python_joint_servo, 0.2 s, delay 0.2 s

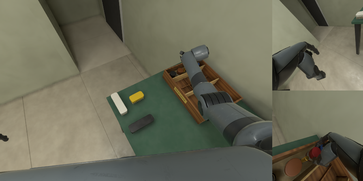R joints 36 18 3 42 -9 -48 42, 695 -440 82, 0 -2 -100, 81 -59 1, 20, tips 16 21 123, 26 72 125, 6 45 64, -14 42 56. L joints -52 20 40 137 59 -64 -20, 232 508 208, 0 1 -100, -100 -8 0, 46, tips 16 -4 123, 27 -88 125, 6 -44 75, -13 -40 66. Torso joints 804. Base. Head -6 58. Camera 119 -7 744, 52 -5 -85, -10 -100 0
right.servo_j([0.626, 0.309, 0.052, 0.727, -0.156, -0.842, 0.728])
right.gripper.move(0.020)
right.move_thumb(0.016, 0.021, 0.123)
right.move_index(0.026, 0.072, 0.125)
right.move_middle(0.006, 0.045, 0.064)
right.move_ring(-0.014, 0.042, 0.056)
left.servo_j([-0.913, 0.353, 0.696, 2.388, 1.035, -1.113, -0.341])
left.gripper.move(0.046)
left.move_thumb(0.016, -0.004, 0.123)
left.move_index(0.027, -0.088, 0.125)
left.move_middle(0.006, -0.044, 0.075)
left.move_ring(-0.013, -0.040, 0.066)
torso.move(0.804)
base.move(0.000, 0.000, 0.000)
head.move(-0.099, 1.018)

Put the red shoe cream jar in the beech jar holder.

right.servo_j([0.638, 0.307, 0.042, 0.674, -0.169, -0.807, 0.758])
right.gripper.move(0.005)
right.move_thumb(0.020, 0.040, 0.119)
right.move_index(0.025, 0.053, 0.120)
right.move_ring(-0.013, 0.042, 0.056)
left.servo_j([-0.913, 0.352, 0.696, 2.388, 1.036, -1.113, -0.342])
left.gripper.move(0.045)
left.move_middle(0.006, -0.044, 0.074)
head.move(-0.096, 1.018)
